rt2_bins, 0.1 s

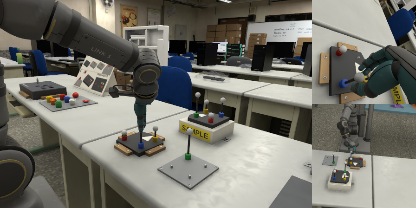R 415 23 86, -1 -1 -100, 66 75 -1, 27, tips 12 20 104, 17 60 106, 4 60 105. Base. Camera 34 -434 326, 67 69 -28, 72 -69 2

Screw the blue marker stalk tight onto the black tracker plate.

0 128 127 128 127 128 171 169 128 128 128 128 128 128 128 128 128 128 128 128
